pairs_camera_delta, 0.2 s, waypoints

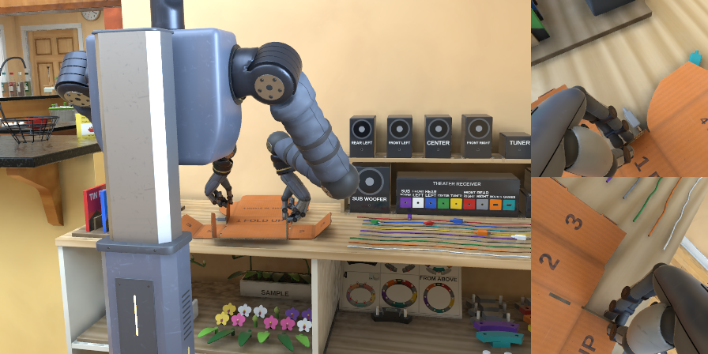R 68 118 1660, -36 91 23, 91 39 -11, 0, tips 14 38 124, 24 50 125, 7 53 124, -10 40 63, -21 39 57. L -129 85 1895, 45 78 44, 88 -30 -37, 1, tips 16 -38 124, 24 -54 125, 7 -54 125, -10 -40 64, -21 -39 58. Base. Camera 479, -3 -98 -17

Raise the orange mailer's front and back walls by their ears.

R: position x=+0 y=-1 z=+20 rotation rx=-11.1 ry=-0.2 rz=+2.6 thumb thumb_x=+6 thumb_y=+29 thumb_z=-15 index index_x=-5 index_y=-16 index_z=-8 middle middle_x=-2 middle_y=-13 middle_z=-8 ring ring_x=+0 ring_y=+0 ring_z=-2 little little_x=+1 little_y=+1 little_z=-2 | L: position x=+1 y=-1 z=-21 rotation rx=+11.8 ry=+0.6 rz=-2.5 grip=-1 thumb thumb_x=+4 thumb_y=-30 thumb_z=-15 index index_x=-4 index_y=+17 index_z=-7 middle middle_x=-2 middle_y=+17 middle_z=-9 ring ring_x=+0 ring_y=+0 ring_z=-3 little little_x=+1 little_y=-1 little_z=-2
